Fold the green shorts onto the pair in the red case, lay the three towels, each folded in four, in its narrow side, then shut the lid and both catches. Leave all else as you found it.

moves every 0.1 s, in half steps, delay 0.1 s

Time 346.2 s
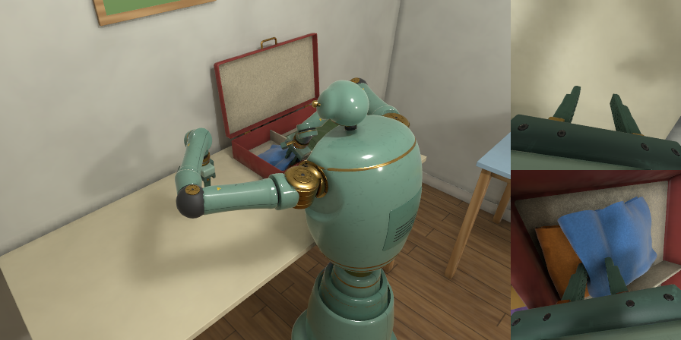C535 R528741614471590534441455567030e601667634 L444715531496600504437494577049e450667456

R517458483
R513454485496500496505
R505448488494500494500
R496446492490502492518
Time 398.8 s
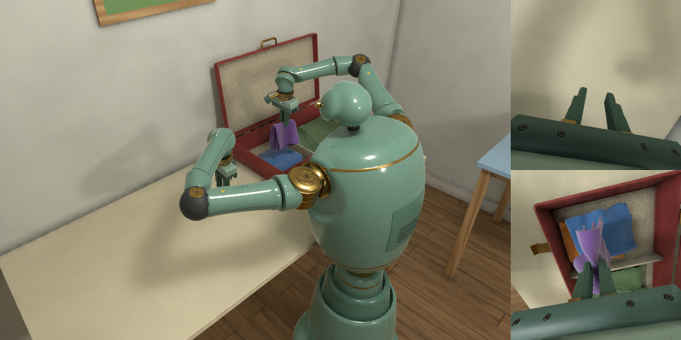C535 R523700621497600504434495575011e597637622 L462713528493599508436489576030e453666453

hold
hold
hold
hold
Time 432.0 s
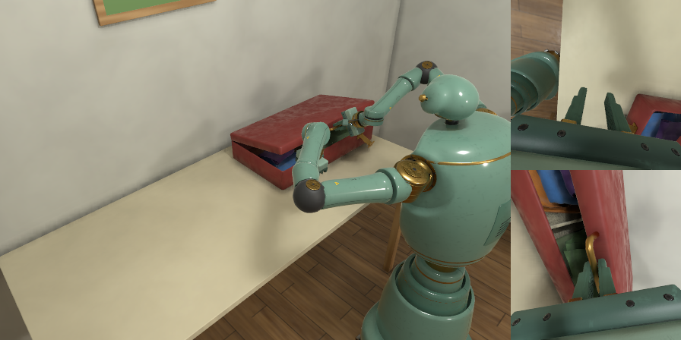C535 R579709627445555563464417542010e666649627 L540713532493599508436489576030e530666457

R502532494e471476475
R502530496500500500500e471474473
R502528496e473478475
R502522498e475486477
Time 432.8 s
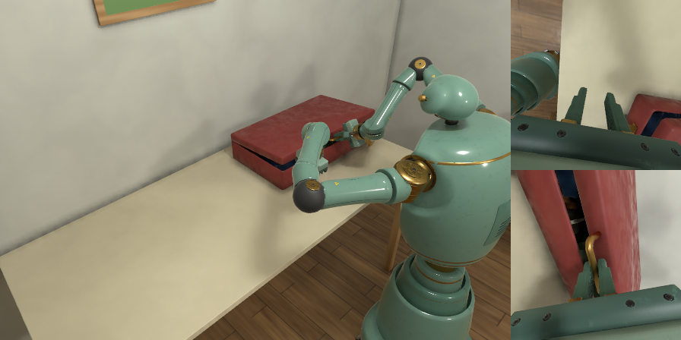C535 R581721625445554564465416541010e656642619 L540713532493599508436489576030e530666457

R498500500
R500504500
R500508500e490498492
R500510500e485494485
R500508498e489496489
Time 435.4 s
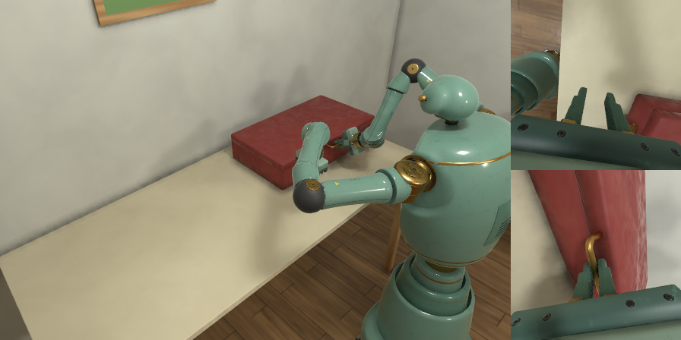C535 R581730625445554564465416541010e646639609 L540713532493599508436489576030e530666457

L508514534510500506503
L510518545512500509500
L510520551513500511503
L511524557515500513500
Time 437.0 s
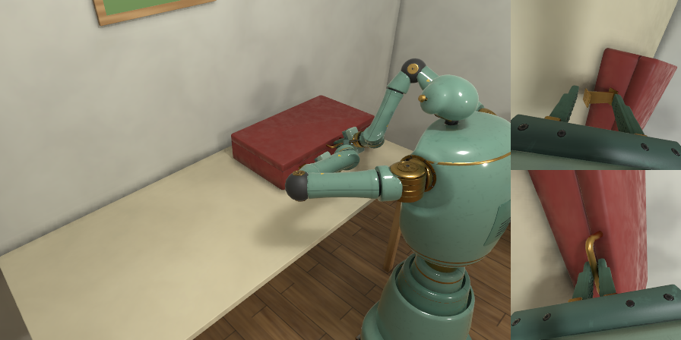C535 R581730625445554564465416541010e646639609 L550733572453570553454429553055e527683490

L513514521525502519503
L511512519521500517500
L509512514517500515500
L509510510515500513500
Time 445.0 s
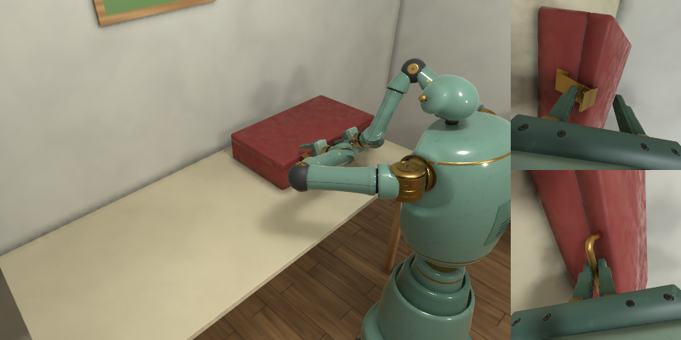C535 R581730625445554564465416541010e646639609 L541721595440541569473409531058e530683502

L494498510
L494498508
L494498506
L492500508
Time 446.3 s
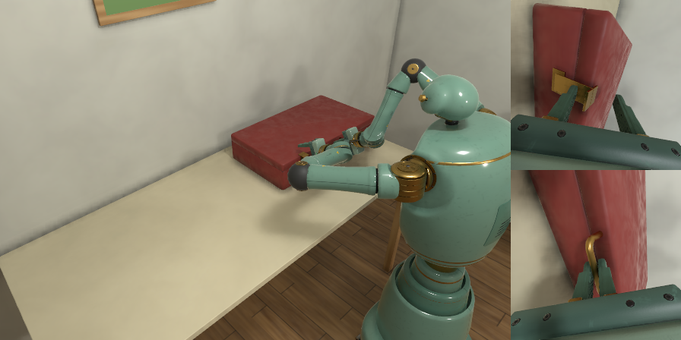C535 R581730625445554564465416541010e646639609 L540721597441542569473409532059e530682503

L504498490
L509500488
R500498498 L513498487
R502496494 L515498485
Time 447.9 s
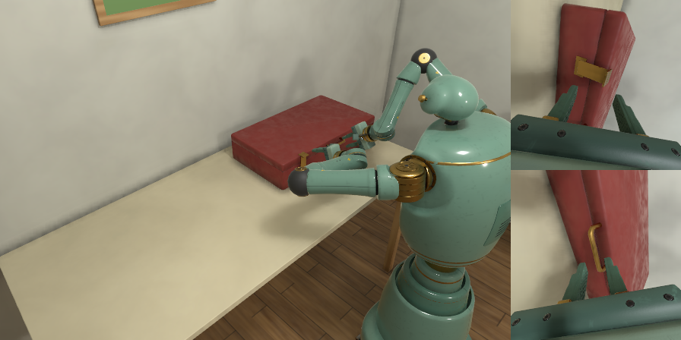C535 R592720617449563559459422548029e657628609 L556721587446541573473409531058e531687502

R565466515485500487505e596474537 L555500517504510498500e514510537
R575464524485500485500e621494554 L559502521504510498500e518510543
R583462532483500485500e641510557 L561502527502508498500e524518549
R588462536483502485500e652526548 L565502531502508496500e527518551
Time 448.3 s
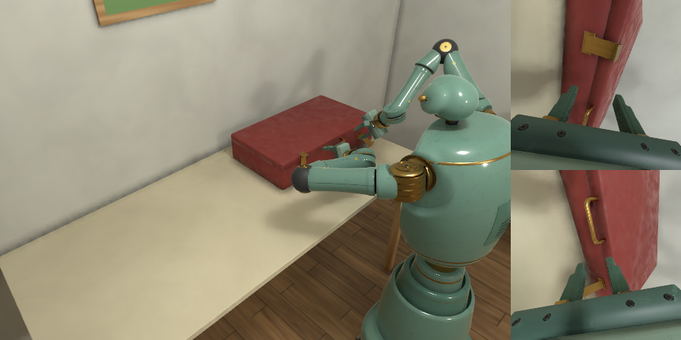C535 R608712623456575550451433556034e683625619 L569721592451540578474409531058e535691511

R590462539483502485505e650538535 L568502533504510496500e529516552
R586466538483500485500e637550525 L566502535504510498500e534514550
R582472534483500485500e621558516 L564504537504510498500e536512548
R577478530485500485500e596558507 L562504537502510496500e536510546
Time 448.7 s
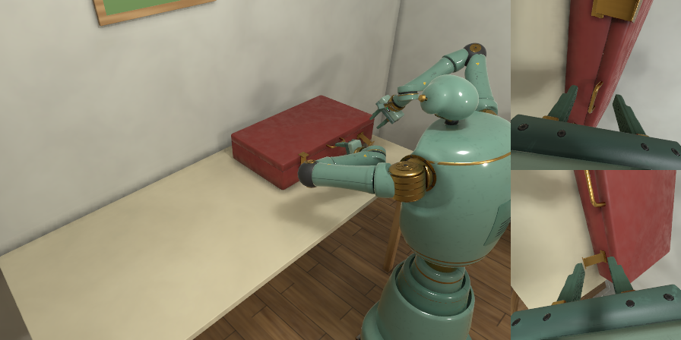C535 R625705630464583541445445563039e707632625 L581722599457539582474408530058e540693520

R567484523487500487505e574554502 L558504537502510496500e534508542
R561486521487502487500e562552499 L554504539504510496500e534502540
R559488521489502489500e552546497 L550504539504508498500
R559490519491502490500e546548496 L546506536502508498500
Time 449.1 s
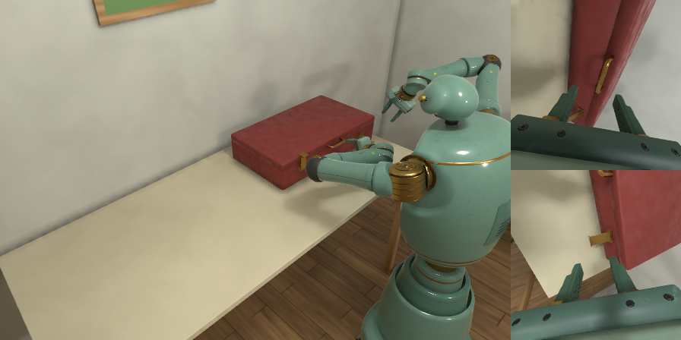C535 R639701635471590532441456568044e726645626 L594723608464538585474408530058e548695530

R557488519491500490504e542544494 L546508536502508498500
R553490519491500490500e534534492 L544508536502508498500
R551492519490502492503e528532491 L542512536502508496500
R549492516492502492500e524526491 L540512536502506496500
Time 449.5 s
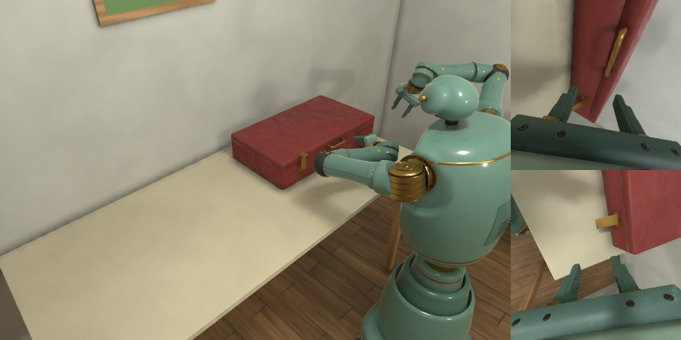C535 R651699640477594526438465571051e736654624 L604725617469537588474408530058e555695538

R547492514492502492500e520520491 L540514536502506498500
R543492514490500492500e514516493 L542516536502508498500
R539494514490500492504e510512495 L540518536500508498500
R537494512492502492500e510510495 L536516534500506498500
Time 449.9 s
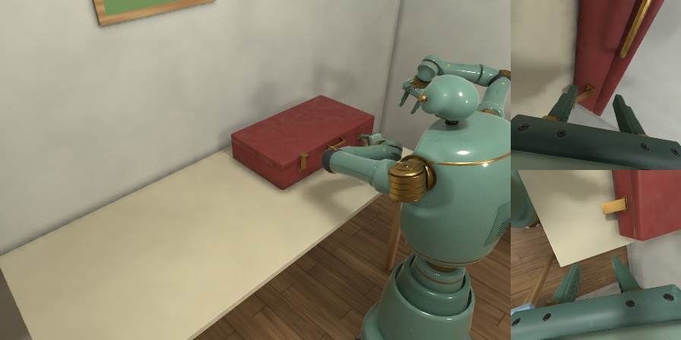C535 R661697643482596519437474573055e741660622 L613729625474536589474408530058e563696543

R536494510494502492500 L536516532502506498500
R532496510494500494500 L534516532502506498500
R530496509492500494503 L530516532
R528498509492500494500 L528516531502504498500
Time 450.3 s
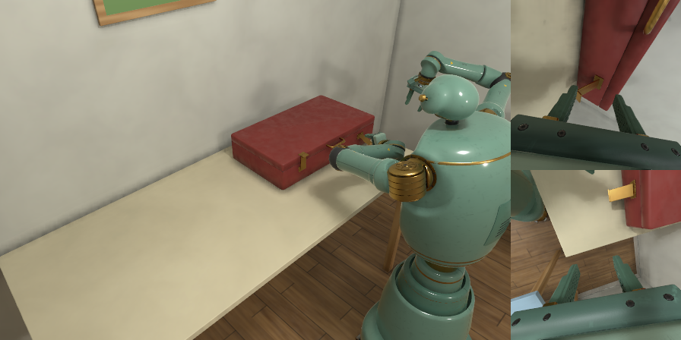C535 R669696645487598514436481574058e743662621 L621732633478536591474408530058e571696548

R524498507494500494500 L529516529502506498500
R520498507496500494500 L525514525
R518498505496500494500 L523512525500504498500
R518498505494500496500 L523512523500506498500
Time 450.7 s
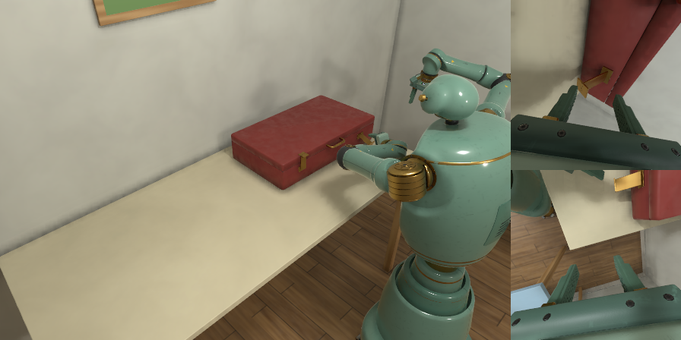C535 R674696647491599510435487575058e744663620 L627736640481535592474408530058e579698550

R514498505496500498503 L519510519e524496509
R508500502498500498500 L511506511e516494507
hold
hold
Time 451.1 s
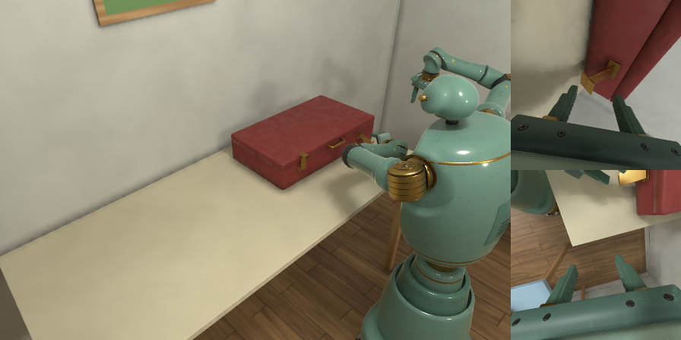C535 R676696648493599507435490575061e745663620 L630738644483535592474408530058e584697552

hold
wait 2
L500500502
L498504506
L496506508
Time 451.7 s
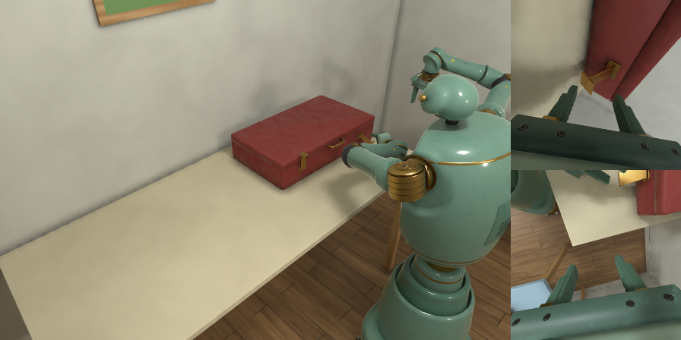C535 R676696648493599508435490575061e745663620 L630738644483535592474408530058e584697552

L496506508500502500500
L496506506
L496504506
L496506508
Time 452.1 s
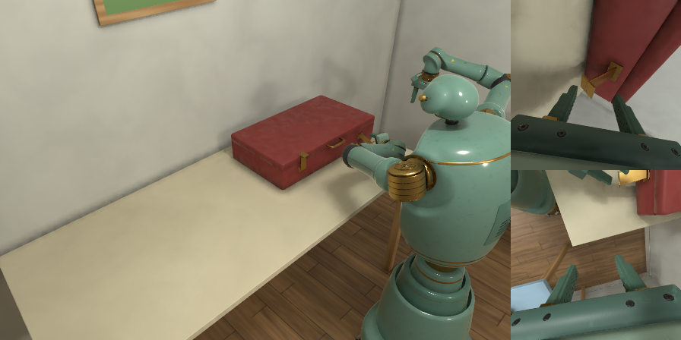C535 R676696648493599508435490575061e745663620 L629739646484535592474408530058e584697552

L496506510
L496504508
L496502508
L496504508
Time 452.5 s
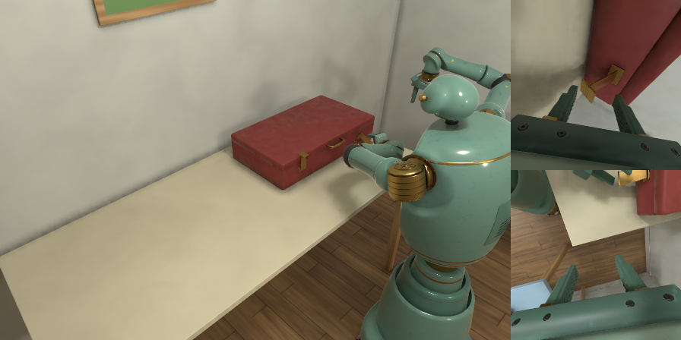C535 R676696648493599508435490575061e745663620 L628741648484535592474408530058e585697553

L496504508
L496504508
L498504508e502510498
L496504508e500514496
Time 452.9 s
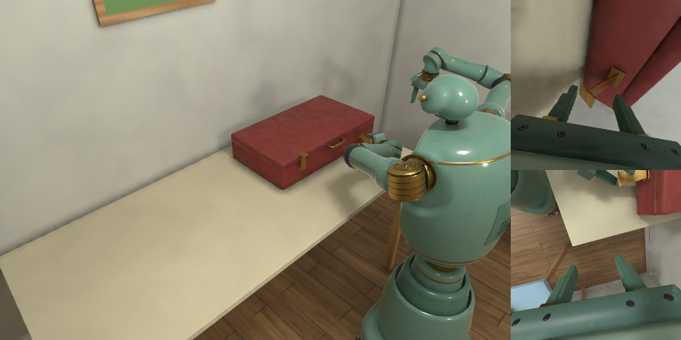C535 R676696648493599508435490575061e745663620 L627742650484535592474408530058e586698553

L494502508e500510496
L496502508e502506498
L496502508e504502500
L496502508
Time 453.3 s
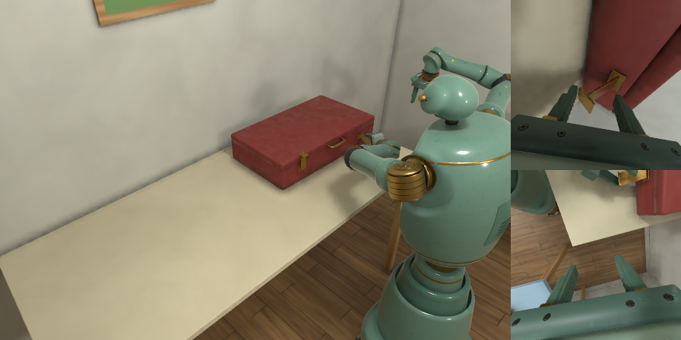C535 R676696648493599508435490575061e745663620 L626743652484535592474408531058e587700552

L498498506
L500492500
L500488498
L500488498
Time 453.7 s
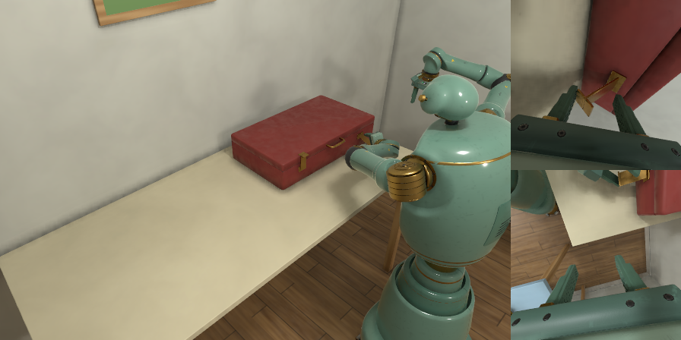C535 R676696648493599508435490575061e745663620 L625742653484535592474408531059e587700552

L500486498
L500486498
L500488498500500500500
L500488498
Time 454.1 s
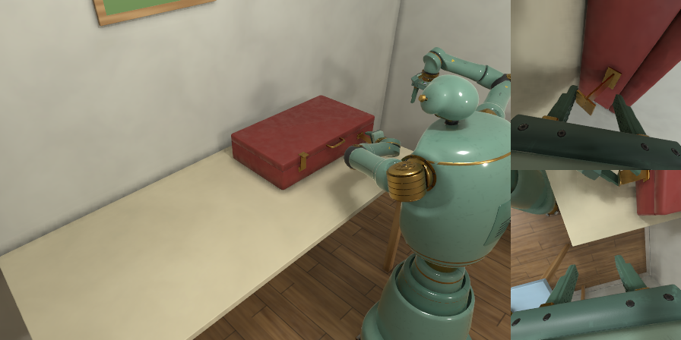C535 R676696648493599508435490575061e745663620 L626740652484536592474409531059e586699552

L502488498
L502488498
L502488496
L502488498
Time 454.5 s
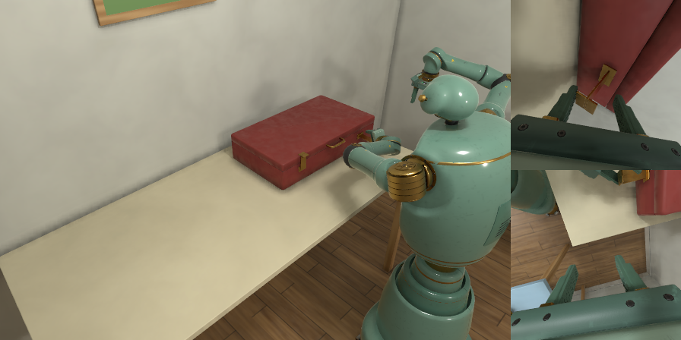C535 R676696648493599508435490575061e745663620 L626737651484536592473409531058e585698553

L502490498
L502488498
L502488498
L500488500
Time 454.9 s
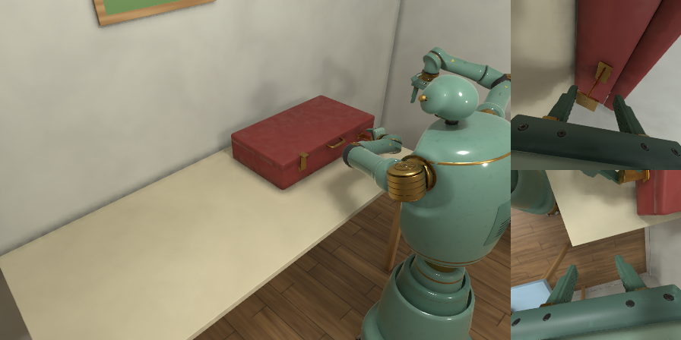C535 R676696648493599508435490575061e745663620 L626735651484536592474409531058e584697553

L500488500
L500488498
L500488500
L500488500
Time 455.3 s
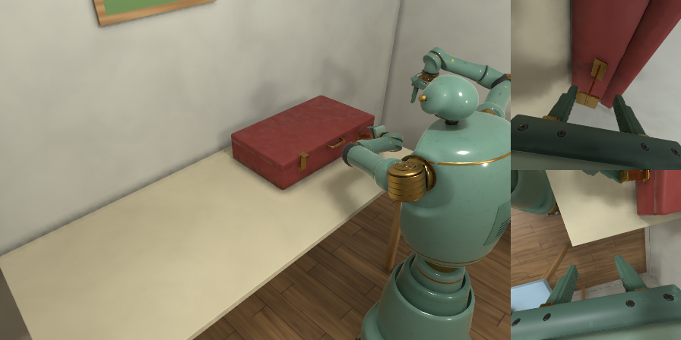C535 R676696648493599508435490575061e745663620 L627732651484536592474409531058e584696553

L500488502
L498488502e498488502
L498488502e498488502
L498488502e498492502
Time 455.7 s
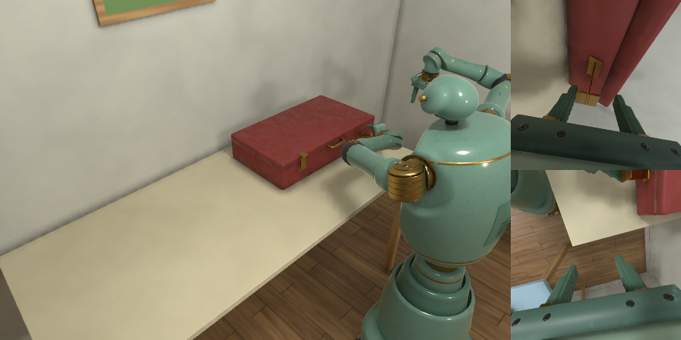C535 R676696648493599508435490575061e745663620 L626730651484536592474409531058e583694553

L498488502e498494502
L498488502e498494502
L498490504e498494500
L496490504e498494500
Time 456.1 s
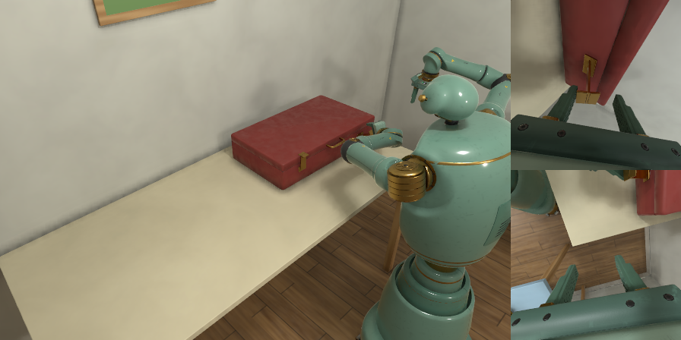C535 R676696648493599508435490575061e745663620 L626728652484536592474409531058e583693553

L496490504e498492502
L496490504
L496490504
L496490504
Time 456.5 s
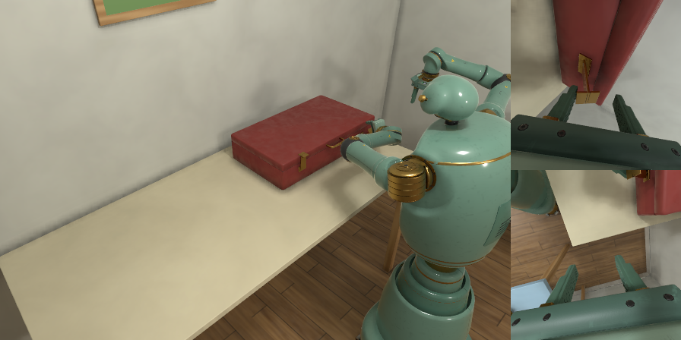C535 R676696648493599508435490575061e745663620 L625726653484536592474409531058e582691554

L496490506
L494490506
L494492506
L494492506
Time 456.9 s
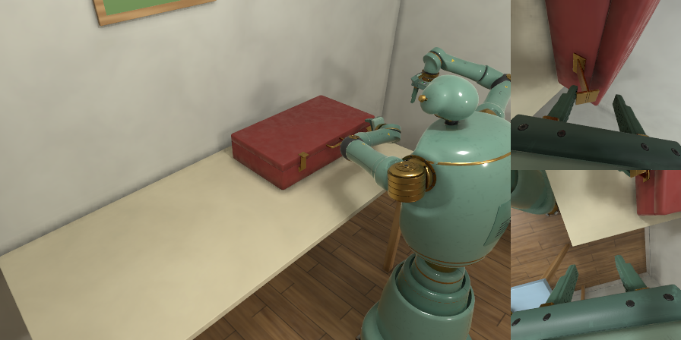C535 R676696648493599508435490575061e745663620 L624724654484536592474409531058e582690554

L496492506
L496492506
L496492506
L494494508
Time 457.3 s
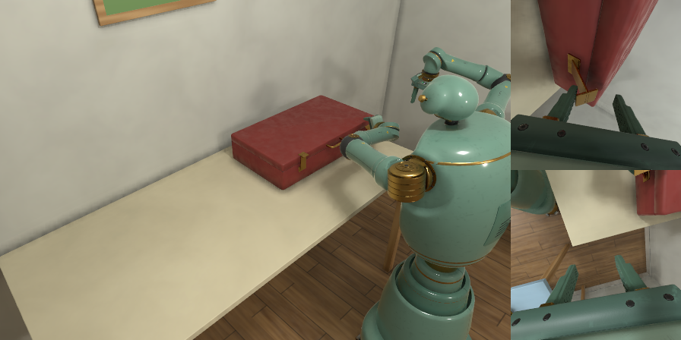C535 R676696648493599508435490575061e745663620 L623722655484536592474409531058e582689554

L494496508
L494496508
L494496508
L492496508
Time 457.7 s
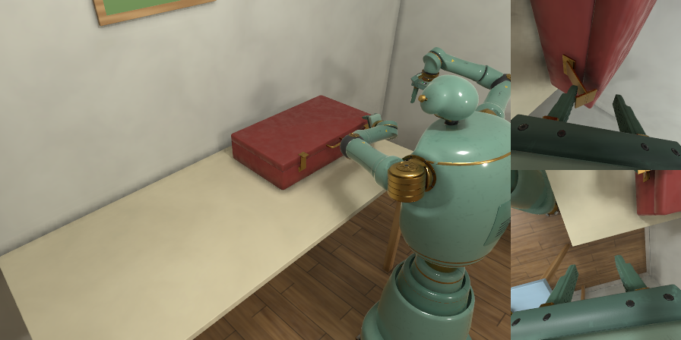C535 R676696648493599508435490575061e745663620 L621721657484536592474409531058e582688554

L492496508
L492496508
L494496508
L494496508
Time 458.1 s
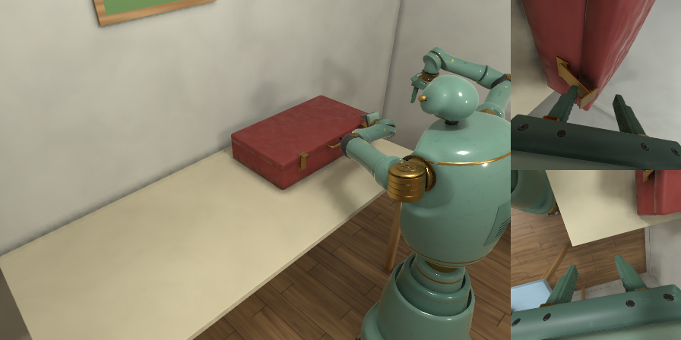C535 R676696648493599508435490575061e745663620 L620720659484536592474409531058e582687554

L492496508
L494498508
L494498508
L494498506
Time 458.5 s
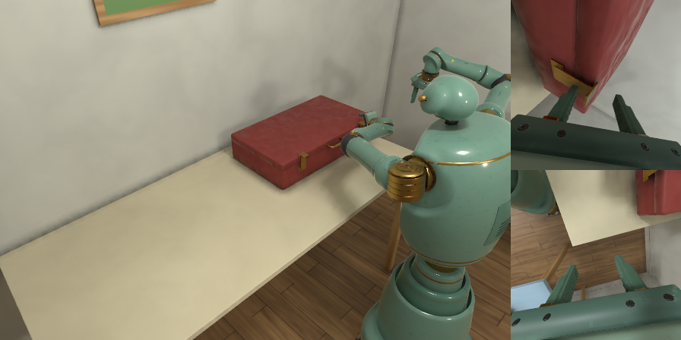C535 R676696648493599508435490575061e745663620 L618720661484536592474409531058e583687555

L490498507
L488500509
L485500511
L483500513
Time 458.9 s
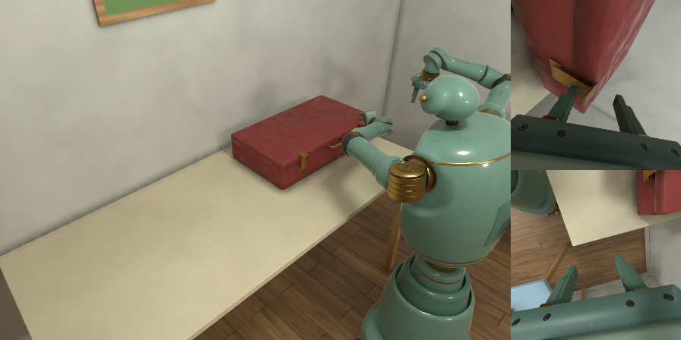C535 R676695648493599508435490575061e745663620 L618720661485536592473409532059e583686555

L498500500500500500500
L496500498502498502500
hold
hold
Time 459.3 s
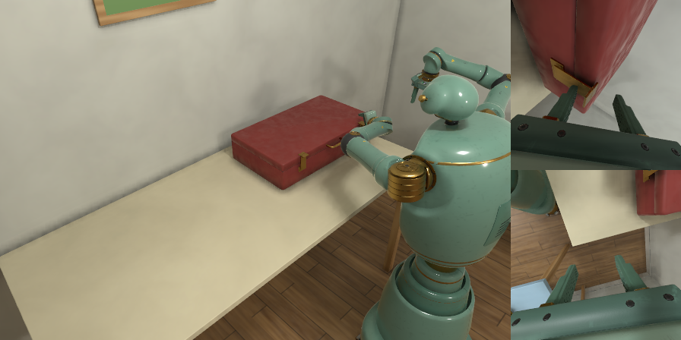C535 R676696648493599508435490575061e745663620 L618720661486537592472410532059e582687555

L496498502
hold
L496498500502498502500
L500498494
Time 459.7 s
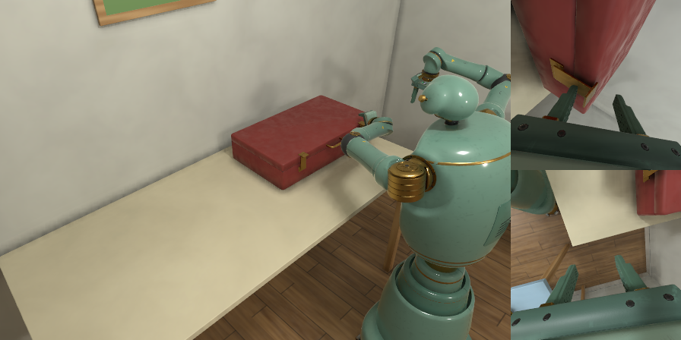C535 R676696648493599508435490575061e745663620 L618720661485536592473409532059e582687555

L506500490
L513500487
L513498485
L513498483
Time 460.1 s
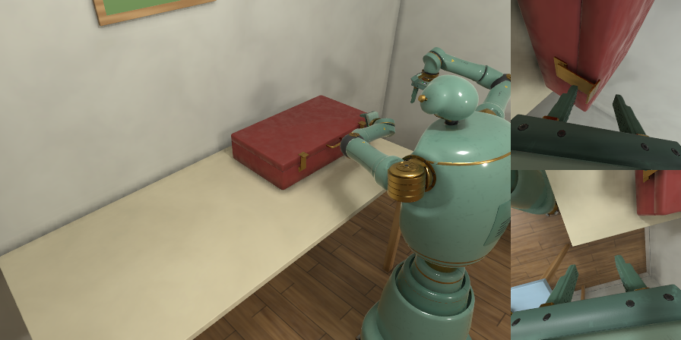C535 R676696648493599508435490575061e745663620 L620720659484536592473409531058e582688554

L515500481
L515500479
L513500477
L513500475
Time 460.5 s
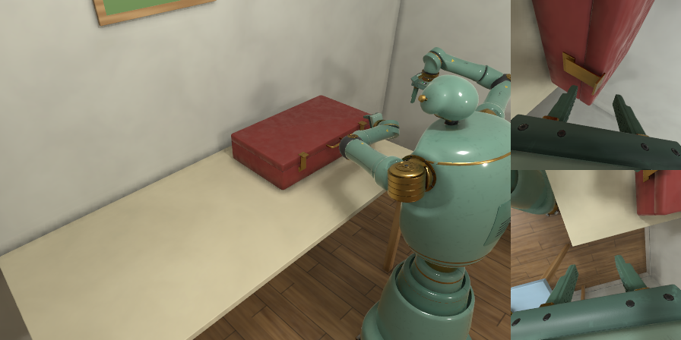C535 R676696648493599508435490575061e745663620 L623720654484536592474409531058e581689554

L511500475500500500504e492500498
L509498470494496498500e494496500
L508494466488494495504e494498498
L502488456484492493500e488496495
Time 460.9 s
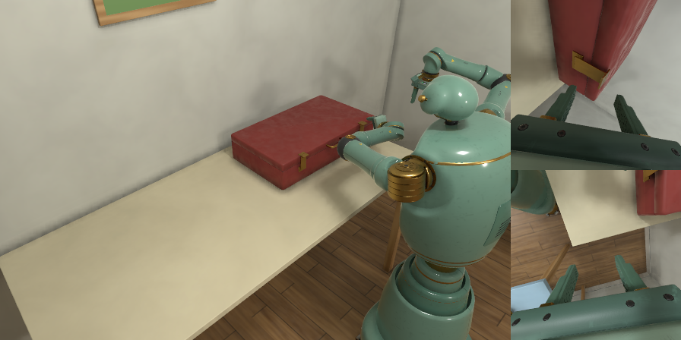C535 R676696648493599507435490575061e745663620 L625720648483539591472410533066e579689553

L495482446482488493504e482494495
L487476437480488493500e476492493
L481470429478488493504e470490491
L476466425478488493500e469488488
